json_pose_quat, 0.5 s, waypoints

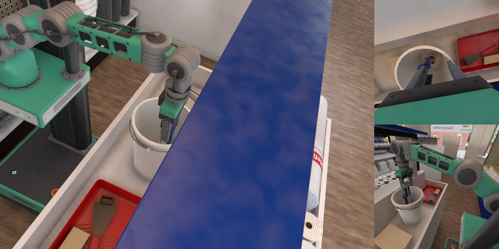R 114 637 290, 0 3 -100, 100 0 0, 65. Camera 688 773 1019, -65 -10 -76, -36 91 19
{"arm": {"position": [0.114, 0.637, 0.290], "rotation": [0.010, -0.708, -0.706, -0.012], "gripper": 0.065}}

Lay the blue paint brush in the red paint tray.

{"arm": {"position": [0.070, 0.636, 0.259], "rotation": [-0.003, -0.710, -0.705, 0.005]}}
